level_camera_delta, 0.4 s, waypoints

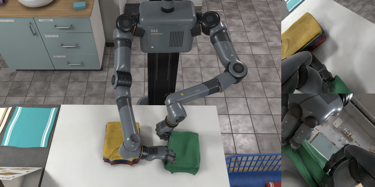R 96 1234 540, 50 86 -6, 86 -50 3, 14, tips 17 34 123, 25 63 125, 6 65 125, -14 68 123. L 104 1227 671, 36 93 0, 93 -36 -2, 0, tips 14 -38 123, 24 -51 125, 6 -53 125, -13 -48 121. Base. Camera 1284, -2 80 60, 100 3 0

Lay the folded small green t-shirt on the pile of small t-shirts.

R493503503499500498547t500474500i502522499m500521499r498518498 L500495500t508463480i498522488m500513493r500500501 B500500500
